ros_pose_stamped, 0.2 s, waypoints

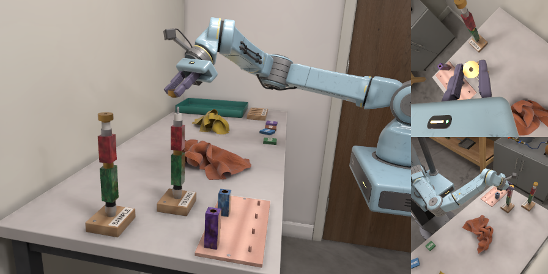R 677 306 277, 46 63 -62, 81 -59 -1, 28. Base. Camera 420 1055 399, 21 -93 -29, -97 -23 3
pose: {position: {x: 0.6773, y: 0.3064, z: 0.2770}, orientation: {x: -0.804, y: -0.407, z: -0.385, w: 0.198}}
gripper: {position: 0.0280}
base: {forward: 0.0000, left: 0.0000, turn_left: 0.000}

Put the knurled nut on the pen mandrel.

pose: {position: {x: 0.6510, y: 0.3164, z: 0.2720}, orientation: {x: -0.802, y: -0.411, z: -0.385, w: 0.200}}
gripper: {position: 0.0000}
base: {forward: -0.0002, left: -0.0001, turn_left: 0.000}
